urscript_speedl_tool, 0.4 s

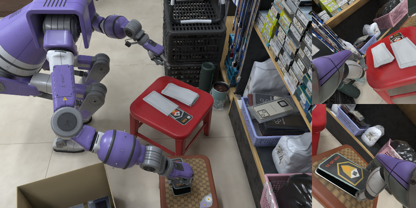R 91 973 533, 6 99 -9, 97 -4 22, 36, tips 15 12 124, 15 82 125, 6 43 68, -10 42 60. L 7 885 1142, 16 98 -6, -92 17 34, 0, tips 32 -78 95, 29 -110 121, 5 -40 64, -10 -38 58. Camera 1265, 0 71 70, 100 1 0

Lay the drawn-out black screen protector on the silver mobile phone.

speedl(in_tool([0.004, -0.002, 0.028, 0.00, -0.05, 0.00]), a=5) # right
rq_move(199) # right
set_thumb([0.000, 0.000, 0.000]) # right
set_index([0.000, 0.000, 0.000]) # right
set_middle([0.000, 0.000, 0.000]) # right
set_ring([0.000, 0.000, 0.000]) # right
speedl(in_tool([0.000, 0.000, 0.000, 0.00, 0.00, 0.00]), a=5) # left
rq_move(255) # left
set_thumb([0.000, 0.000, 0.000]) # left
set_index([0.000, 0.000, 0.000]) # left
set_middle([0.000, 0.000, 0.000]) # left
set_ring([0.000, 0.000, 0.000]) # left
